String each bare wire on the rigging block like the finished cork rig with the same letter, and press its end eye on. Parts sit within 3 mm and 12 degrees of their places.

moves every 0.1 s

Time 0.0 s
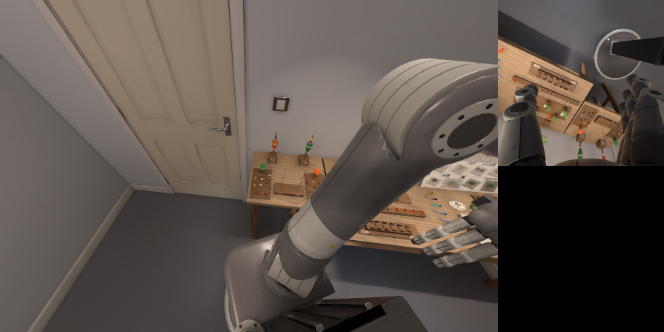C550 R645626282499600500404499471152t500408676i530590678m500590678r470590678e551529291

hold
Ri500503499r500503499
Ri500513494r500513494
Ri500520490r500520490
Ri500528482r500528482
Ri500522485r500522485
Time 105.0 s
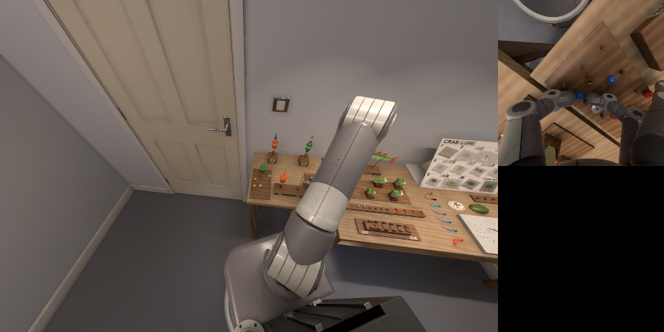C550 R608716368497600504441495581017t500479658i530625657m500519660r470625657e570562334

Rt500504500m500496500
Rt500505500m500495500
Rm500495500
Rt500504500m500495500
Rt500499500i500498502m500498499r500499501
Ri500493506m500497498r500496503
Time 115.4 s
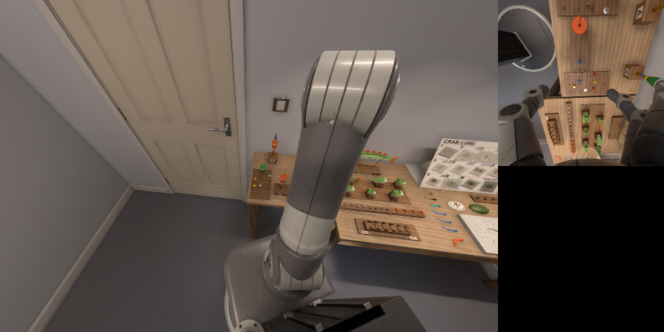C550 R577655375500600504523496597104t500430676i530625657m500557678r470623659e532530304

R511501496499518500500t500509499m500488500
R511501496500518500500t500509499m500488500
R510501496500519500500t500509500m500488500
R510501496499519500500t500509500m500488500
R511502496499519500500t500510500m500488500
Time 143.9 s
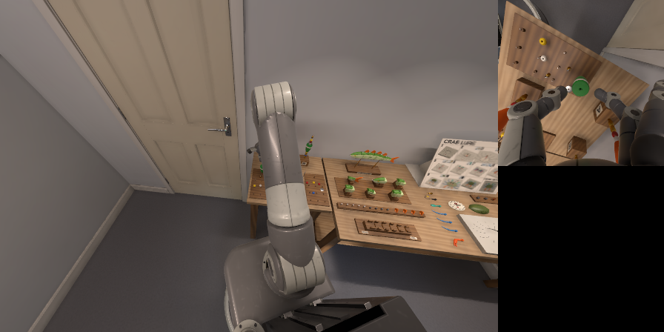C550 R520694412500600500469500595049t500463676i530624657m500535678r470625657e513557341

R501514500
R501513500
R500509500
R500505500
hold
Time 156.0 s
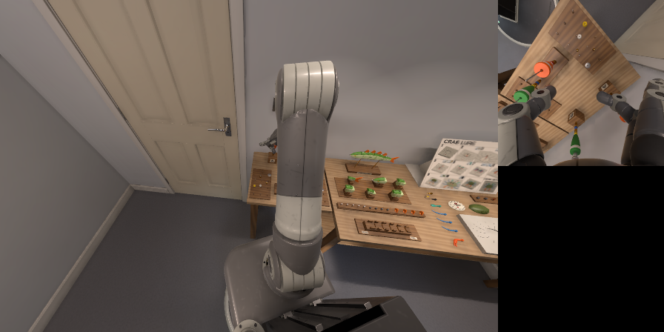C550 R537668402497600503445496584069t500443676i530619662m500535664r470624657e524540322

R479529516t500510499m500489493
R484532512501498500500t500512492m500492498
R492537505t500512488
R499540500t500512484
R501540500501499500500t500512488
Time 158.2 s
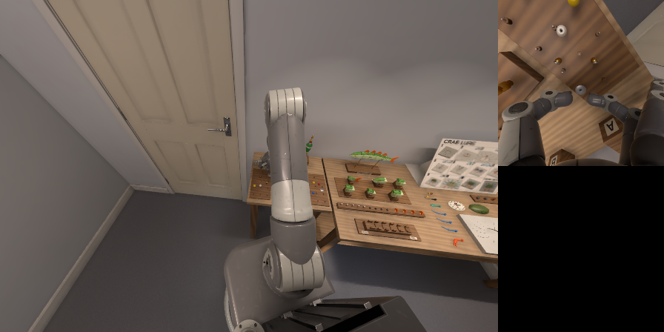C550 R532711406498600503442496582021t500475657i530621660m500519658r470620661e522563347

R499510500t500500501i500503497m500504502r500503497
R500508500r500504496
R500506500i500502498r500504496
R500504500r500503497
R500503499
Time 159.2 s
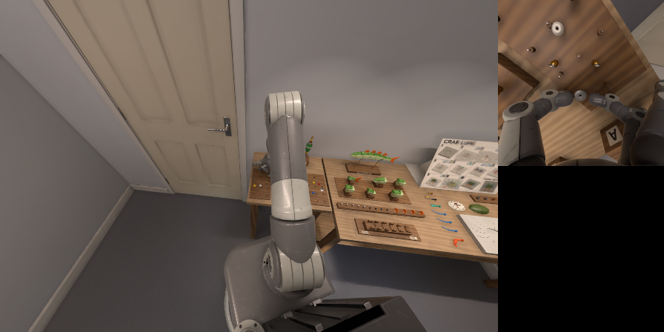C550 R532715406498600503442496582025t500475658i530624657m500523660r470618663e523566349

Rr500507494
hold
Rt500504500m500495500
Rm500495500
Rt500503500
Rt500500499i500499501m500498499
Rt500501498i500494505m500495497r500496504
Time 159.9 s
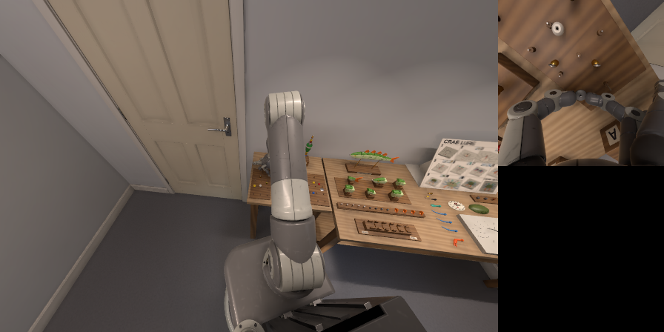C550 R532715407498600503442496582014t500480659i530624657m500517661r470624657e523566349

Ri500493506r500492507
Rt500504498i500492506m500494497r500491507
Ri500492506r500492506
Ri500492506r500494505
Ri500492505r500492505
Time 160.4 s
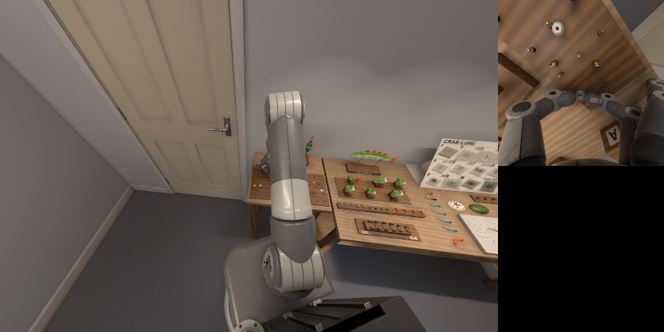C550 R532715406498600503442496582014t500479658i530613666m500517660r470614666e523566349

R500499500i500492505r500493505
R500496500i500492505r500495503
R500493500i500493504r500495503
R501492500i500494503r500497501
R501491500i500496502r500497501
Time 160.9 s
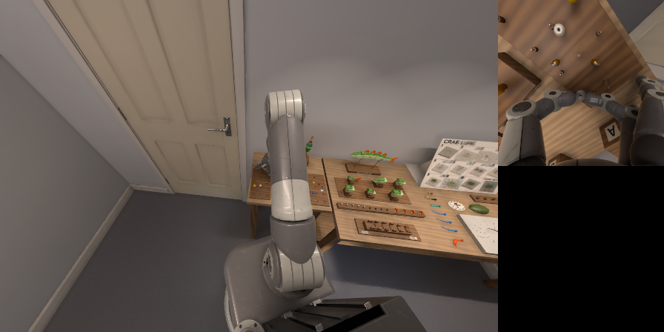C550 R532713406498600503442496581014t500479658i530602673m500517660r470605672e523564348

R501490500r500497501
R500490500r500496502
R500491500
R500493500
hold
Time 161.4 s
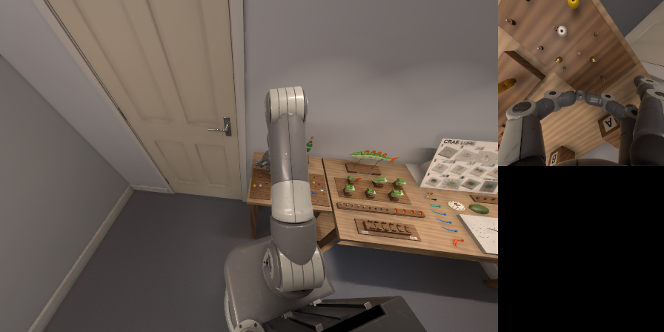C550 R532708406498600503442496582014t500479658i530600674m500517660r470601673e522561345

hold
hold
R500495501
R500490501
R500486500
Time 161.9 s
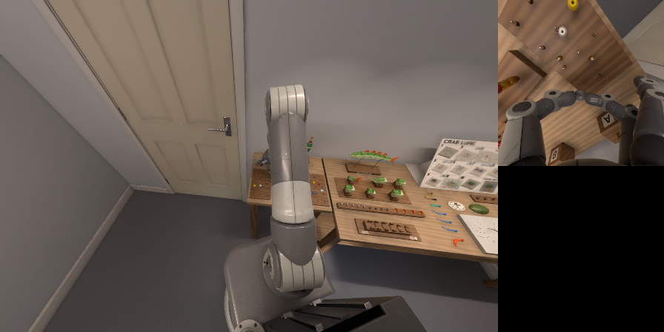C550 R532705407498600503442496582014t500479658i530600674m500517660r470600674e522560344

R500483499
R500474499
R500467499
R500465498
R501466497
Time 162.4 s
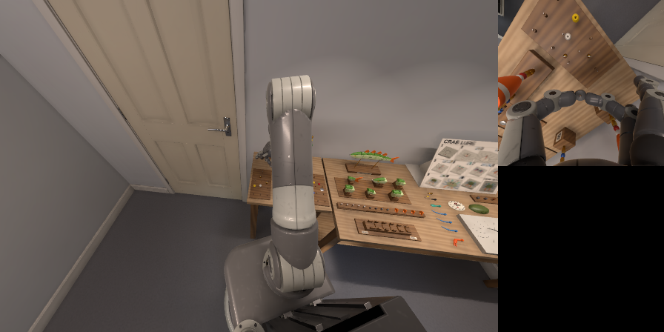C550 R532689406498600504442495581014t500479658i530600674m500517660r470600674e522551336

R503467496
R503467495
R503467494
R503468495
R505468494499500500500
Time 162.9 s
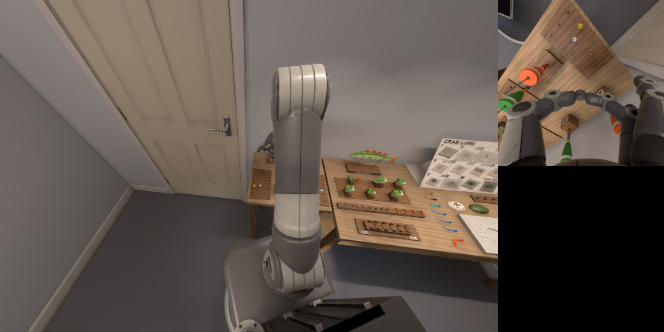C550 R534671403498600504442496582014t500479658i530600674m500517660r470600674e523542325

R506469492
R508472486
R510478480
R513488475
R515496472
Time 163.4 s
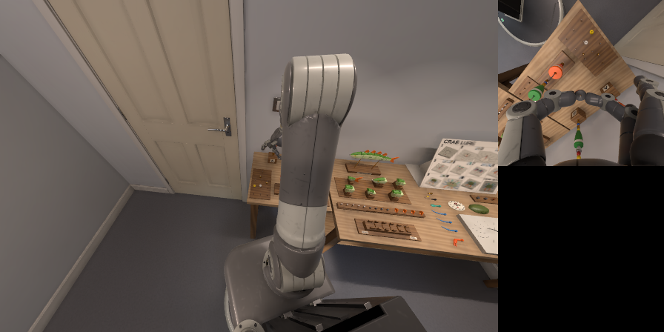C550 R539660393498600504442496581014t500479658i530600674m500517660r470600674e525534313

R516500470
R516500470
R513502476
R509505484
R504506492
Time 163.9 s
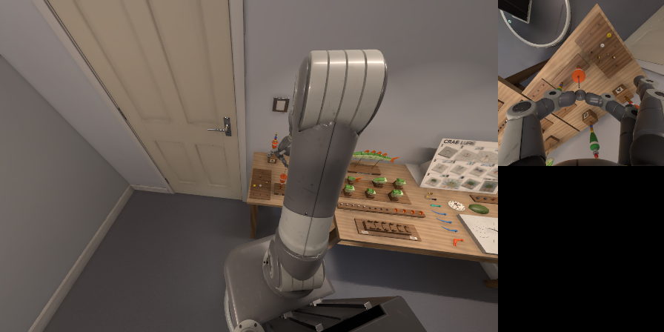C550 R546661380497600503442496582014t500479658i530600674m500517660r470600674e528530304

R500506497
R499506499
R499505500
R499503500
hold
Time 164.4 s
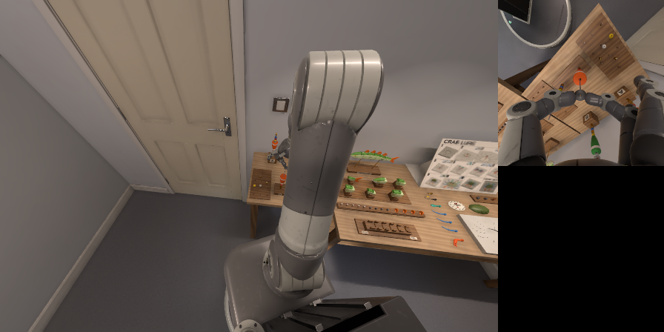C550 R546663380498600503442496582014t500479658i530600674m500517660r470600674e528531305

R500500500
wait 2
R500501500
R499502500
R499503500
R500503500
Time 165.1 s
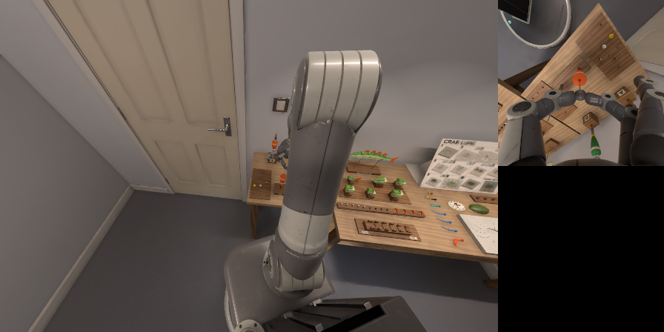C550 R546664380498600503442496582014t500479658i530600674m500517660r470600674e528531306

R500502500
hold
hold
R500501500
R500502499
R500503499
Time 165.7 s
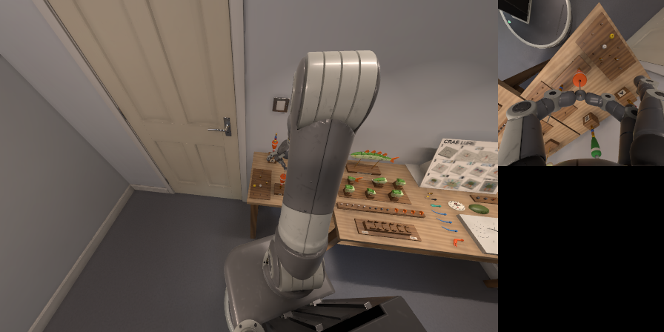C550 R546665380498600503442496581014t500479658i530600674m500517660r470600674e528531306

R500503500
R500504500
R500504500
R500504499
R500504499
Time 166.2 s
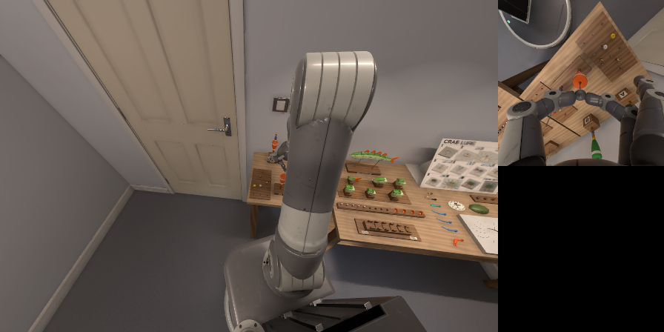C550 R546668379498600503442496582014t500480658i530600674m500517660r470600674e528532308

hold
hold
hold
Rt500502499m500497498
Rt500499500m500499500
Rt500498500m500502500
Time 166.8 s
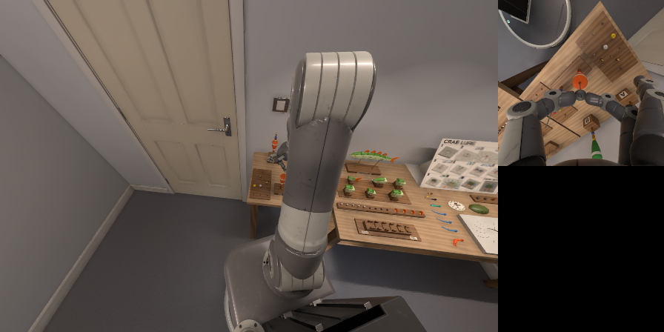C550 R546668379498600503442496582014t500480658i530600674m500517660r470600674e528532308

Rt500497500m500503500
Rt500495500m500505500
Rt500495500i500510494m500507500r500510494
Ri500517490r500515490
Ri500519488r500519488
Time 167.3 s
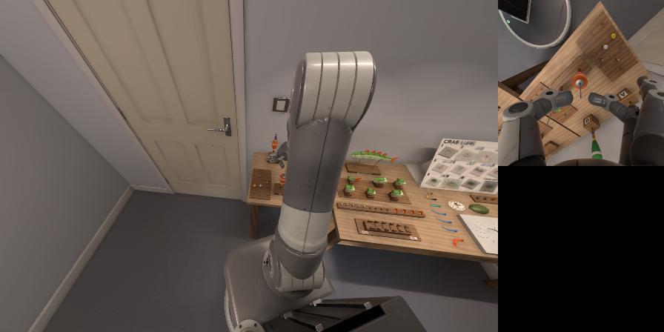C550 R546668379498600503442496582026t500474658i530608669m500523660r470608669e528532308

Ri500513490r500515489
Ri500508493r500509493
Ri500505495r500504496
Ri500504497
Rr500505496
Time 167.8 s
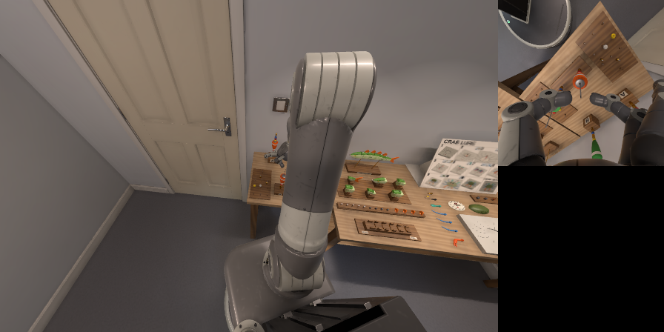C550 R546668379498600503442496582028t500473658i530623658m500525660r470619662e528532308

Ri500501499
Rr500505496
R500495500t500502499m500497499
R500487501t500508496i500496503m500487494r500499500
R496477501500501500500t500502499i500501500m500496498r500501499
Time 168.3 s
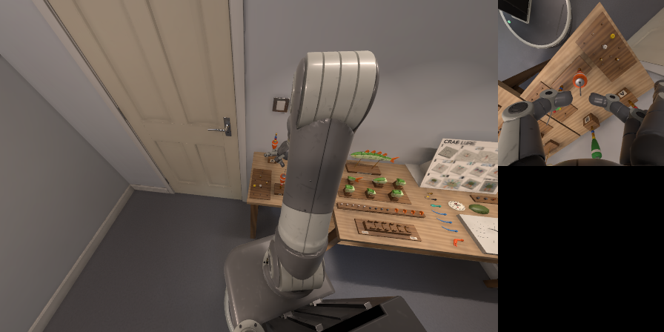C550 R546665379498600503442496581023t500475657i530624658m500521659r470623658e528531306

R489470502500502500500t500508497i500497503m500488495r500497503
R479474503500504500500t500500502i500502498m500504503r500502498
R469486505499507500500t500502500i500498502m500495500r500498501
R464501506499508500500t500498502i500502498m500506504r500502498
R465512507499508500500
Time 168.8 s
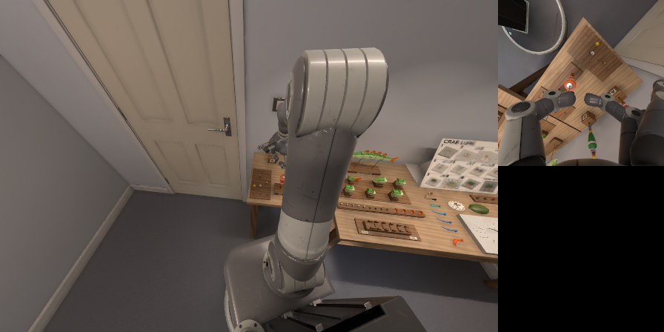C550 R535655381498600503449496586013t500479657i530623658m500515658r470622659e525529301

R470522505499507500500e485507516
R476531503500505500500
R478537501500504500500
R479537500500504500500
R479537501500503500500
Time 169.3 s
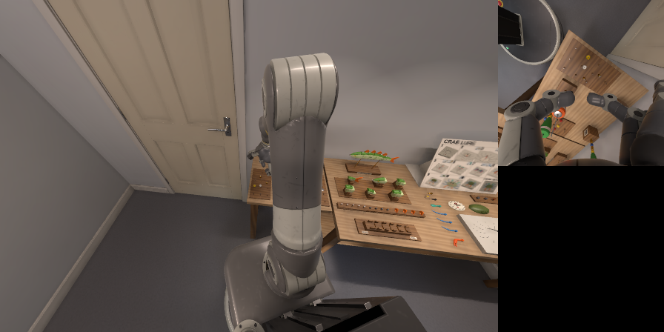C550 R519673383499600502460498592019t500478658i530624657m500520660r470625657e517535312

R481537502501503500500
R482538502501503501500
R481538501501502501500
R484538501501502500500
R490538501
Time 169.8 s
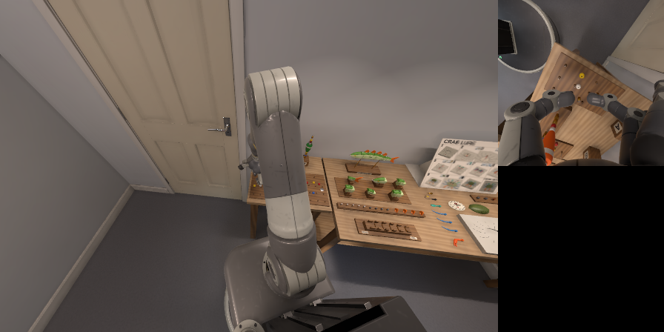C550 R509694384499600502465498594019t500478658i530624657m500520660r470624657e509545326

R496534500
R500527500
R501518500
R499510500
R499505500
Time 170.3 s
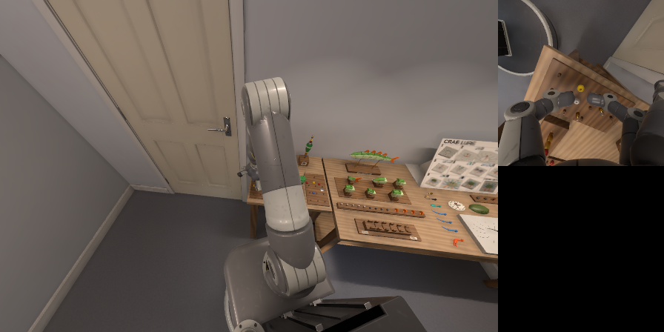C550 R507707384499600502465498594019t500478658i530624657m500520660r470624657e508552335

R500503500
R501502500
hold
hold
hold
R499502500
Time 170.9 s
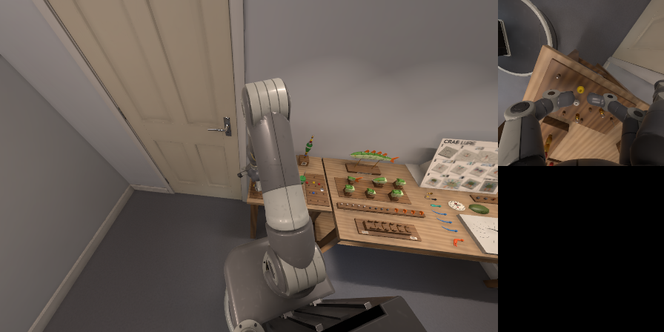C550 R508708384499600502465497594019t500478658i530624657m500520660r470624657e508553335

R499505500
R499509500
R500512500
R500511500
R500509500
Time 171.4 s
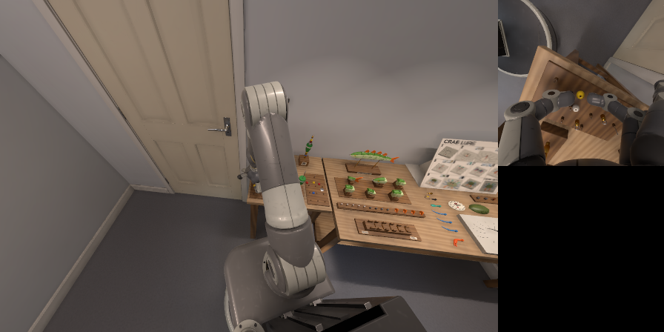C550 R507713384499600502465498594019t500478658i530624657m500520660r470624657e508556338

R500507499
R500504500
R500502500
hold
hold
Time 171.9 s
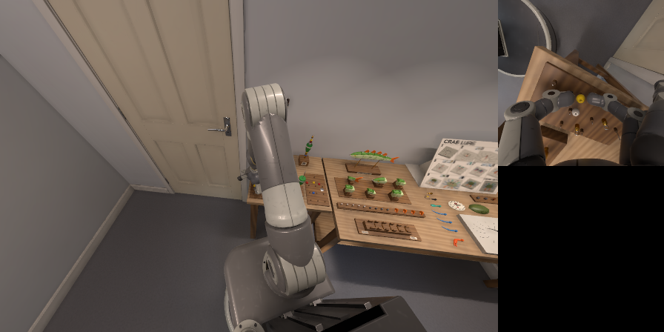C550 R507715384499600502465497594019t500478658i530624657m500520660r470624657e508557340

hold
Rt500506500m500495500
hold
Rt500506500m500495500
Rt500499500m500499500
Rt500500499i500498502m500497498r500498502
Rt500501498i500494505m500496497r500493506
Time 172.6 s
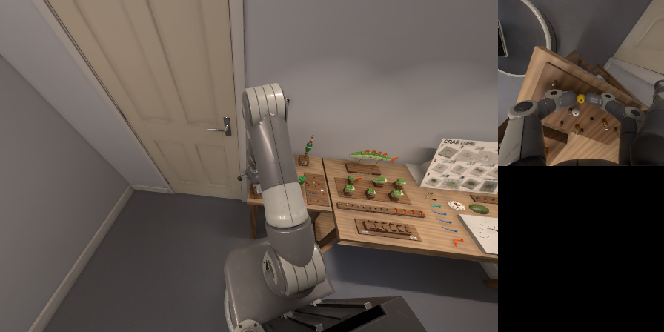C550 R507715384499600502465497594012t500481658i530624657m500517661r470624657e508557340

Ri500493506m500495498r500493506
Rt500502499i500492506m500496499r500492506
Ri500492506m500497499r500492506
Ri500492506r500492506
Ri500493505r500492505
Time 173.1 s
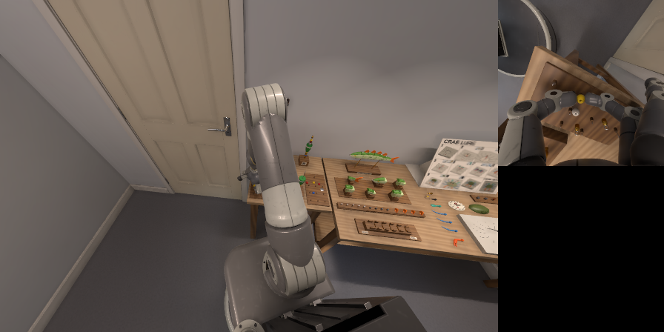C550 R507715384499600502465497594011t500481657i530613666m500516660r470613666e508557340

R500499500i500493505r500494504
R500497500
R500495500i500496502r500495503
R501493500
R501489500
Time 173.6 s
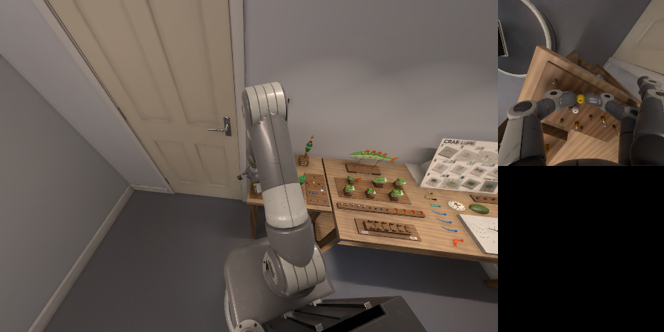C550 R507713384499600503465497594011t500481657i530605671m500516660r470606670e508556338

R500485499
R500483500499501500500
R501482500
R502478500500502500500
R502471499500503500500
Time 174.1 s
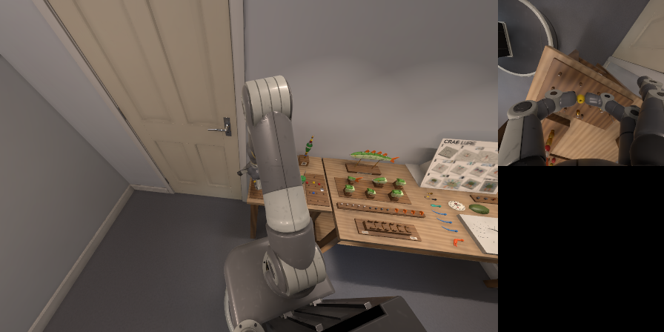C550 R508703384499600502467498594011t500481657i530605671m500516660r470606671e509550332

R502465499500504500500
R504464499500504500500
R508466499499505500500
R512468498499507500500
R515468498499508500500e503486478
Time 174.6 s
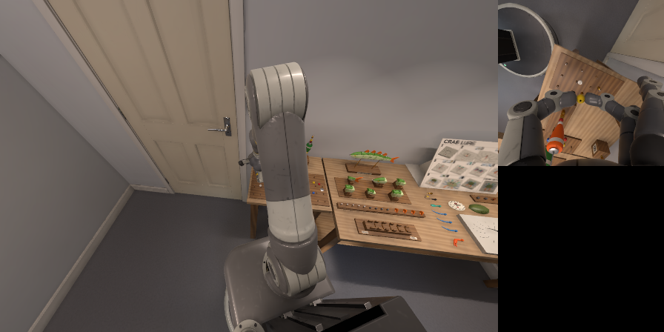C550 R511686384499600503474497597011t500481657i530605671m500516660r470606671e511539319

R516467498499508500500
R516468499500508500500
R517469499500509499500
R520471498499511499500
R523474498499513500500
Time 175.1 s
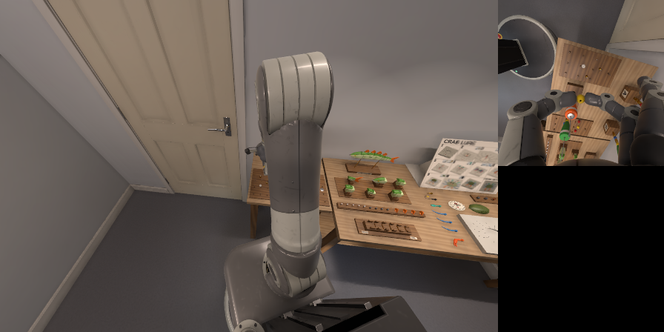C550 R521666382499600503493497600011t500481657i530605671m500516660r470606671e515532307

R528482497499513500500
R533492496499512500500
R535499496500510500500
R535501497500509499500
R531502497500507499500
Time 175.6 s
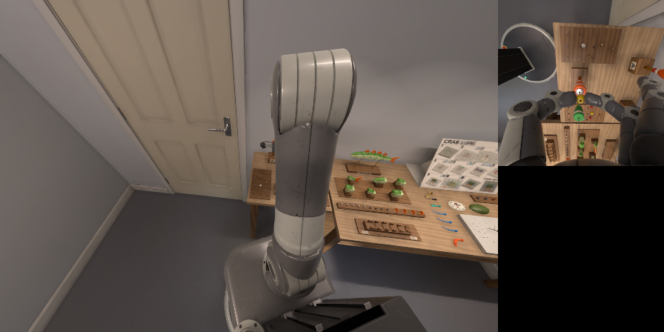C550 R538662380500600503515498599011t500481657i530605671m500515660r470606671e520531305

R524504497500505500500
R515506498500503500500
R506506499
R501505500
R500504500
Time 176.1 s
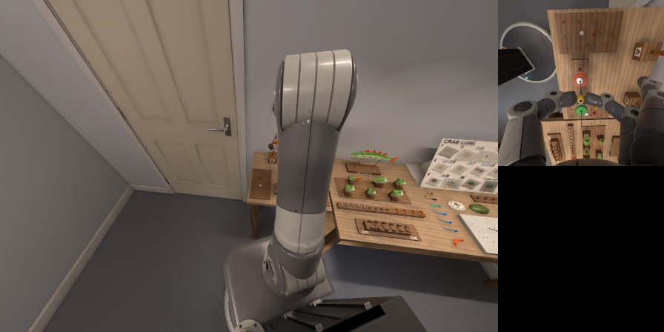C550 R546664380500600503520498598011t500481657i530605671m500515660r470606671e522532307

R500504500
hold
R500501500
hold
hold
R500501500
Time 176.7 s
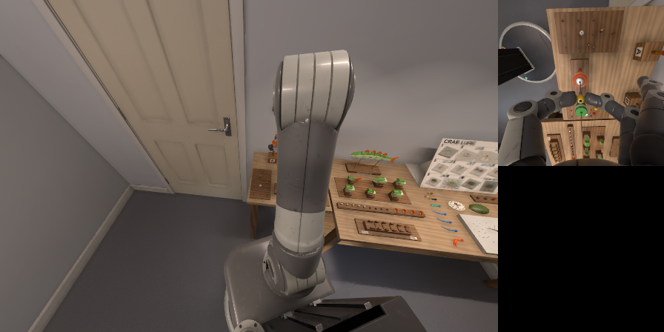C550 R546666380500600503520497598011t500481657i530605671m500515660r470606671e522532308

R500502500
R500503500
R500503500
R500503499
R500504499
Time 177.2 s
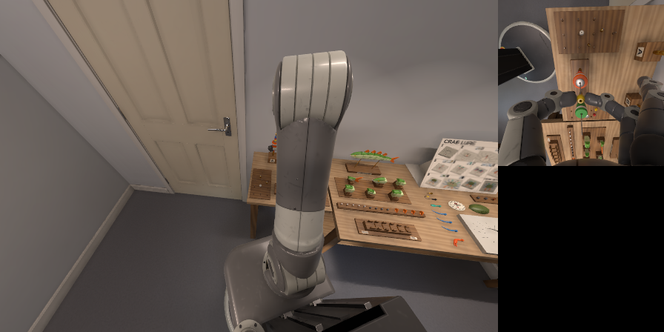C550 R546667380500600503520497598011t500481657i530605671m500515660r470606671e522532309

R501505500
R501506500
R500507500
R499507500
hold
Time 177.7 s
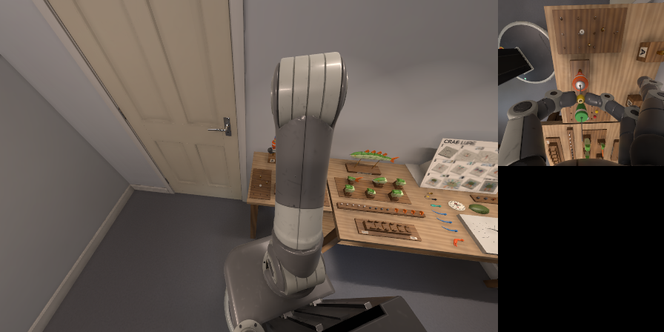C550 R545671380500600502520498598011t500481657i530605671m500515660r470606671e521534311

hold
hold
hold
Rt500501500m500499500
Rt500499500m500501500
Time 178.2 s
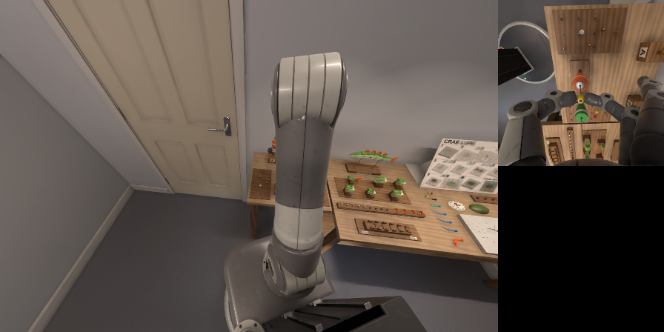C550 R545671380500600503520497598011t500481658i530605671m500516660r470606671e521534311

Rt500498500m500502500
Rt500496500m500503500
Rt500496500m500503500
Ri500504498m500503500r500503498
Rt500499500i500511493r500511493
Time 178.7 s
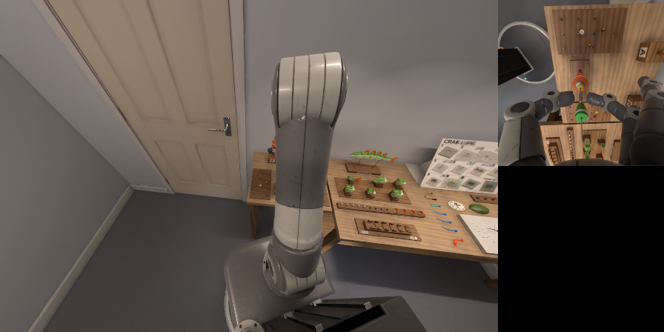C550 R545671380500600503520497598019t500477658i530607670m500520660r470607670e521534311

Ri500514491r500514490
Ri500513490m500501500r500513490
Ri500509493r500509493
Ri500504496r500506495
Ri500505496
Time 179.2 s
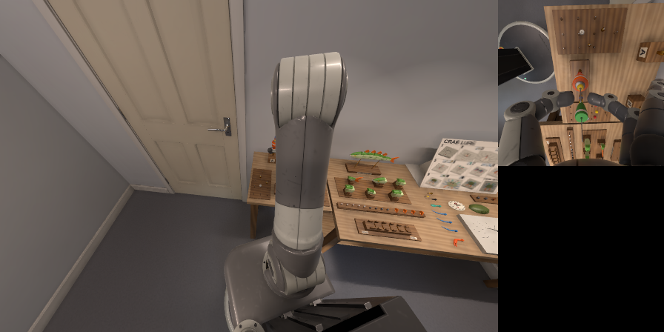C550 R545671380500600503520497598021t500477658i530621661m500521660r470624658e521534311

Ri500505496
Rr500503497
R500499500i500503497m500499500r500503497
R501491500t500503499i500499500m500495498r500503498
R501482500t500502500i500500499m500498500r500504497
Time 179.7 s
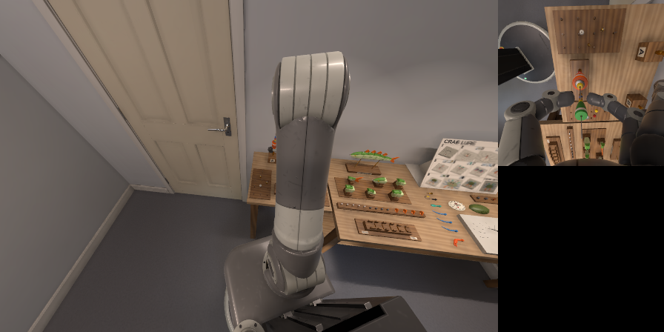C550 R546669379500600503520497598019t500477658i530624657m500520660r470621660e522533310

R502472500t500504498i500498502m500494497r500502498
R506467500t500499500i500502499m500500501r500502498
R519475502499502500500t500500501m500501501
R533486504499503500500r500504497
R541495506499503500500
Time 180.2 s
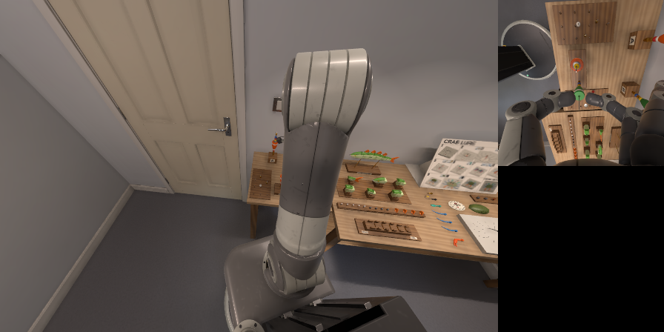C550 R556656381500600502523498597016t500479658i530625657m500518660r470623658e524530304

R542499507499503500500r500502498
R541500507499503500500
R541500507500503500500
R541500506500503500500
R539503504500502500500
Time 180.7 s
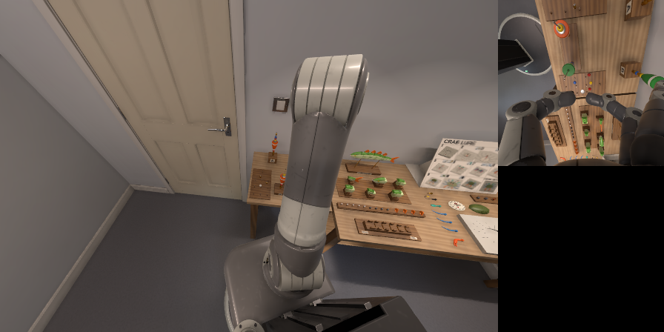C550 R579656384499600501528499596016t500479658i530625657m500518660r470625657e531535314

R531515503500502500500
R523528503500503499500
R517535503500503499500
R515536503500503500500
R517535503500503500500
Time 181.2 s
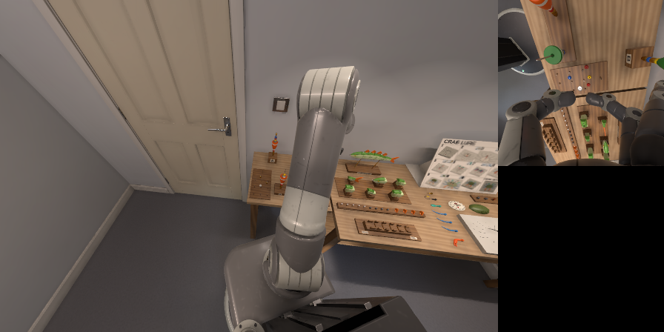C550 R591672386499600500533501594016t500479658i530625657m500518660r470625657e538543327

R520535503
R523534504501501499500
R524533504501502500500
R525533504501502500500e518525520
R523535503
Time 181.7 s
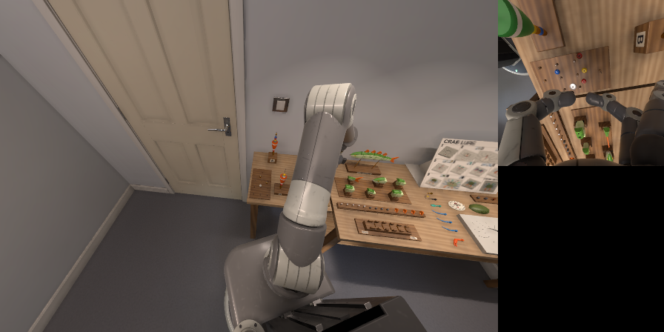C550 R603691388499600499536501593016t500479658i530625657m500518660r470625657e547556339

R516537502500501499500
R508537500
R502531500
R499522500
R498513500
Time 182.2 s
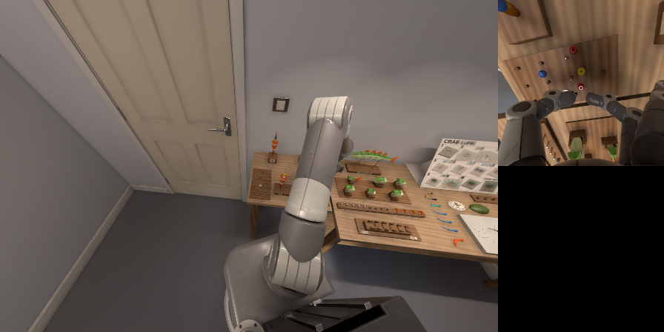C550 R607707388499600499537501593016t500479658i530625657m500518660r470625657e554568346

R499508500
R499505501501500500500
R499503501
hold
hold
hold
